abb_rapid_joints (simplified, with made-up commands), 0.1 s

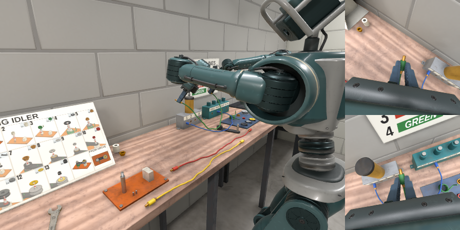R joints 112 52 -113 96 -106 62 56, 602 -298 228, 57 -7 -82, -12 -99 0, 12. L joints 99 11 -94 84 -115 92 94, 574 34 232, 53 23 -82, 38 -92 -1, 12. Torso joints 443. Base. Camera -118 763 451, 69 -67 -29, -70 -71 -3
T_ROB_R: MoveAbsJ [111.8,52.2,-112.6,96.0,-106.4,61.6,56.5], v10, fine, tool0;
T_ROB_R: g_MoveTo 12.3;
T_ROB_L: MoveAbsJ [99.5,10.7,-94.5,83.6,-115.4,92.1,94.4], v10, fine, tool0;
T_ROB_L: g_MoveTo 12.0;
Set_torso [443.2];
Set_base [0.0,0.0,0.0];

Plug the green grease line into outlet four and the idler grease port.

T_ROB_R: MoveAbsJ [109.9,55.0,-111.1,90.1,-99.8,56.2,38.3], v300, fine, tool0;
T_ROB_R: g_MoveTo 0.4;
T_ROB_L: MoveAbsJ [98.8,5.3,-93.8,78.6,-116.5,87.6,89.0], v300, fine, tool0;
T_ROB_L: g_MoveTo 0.3;
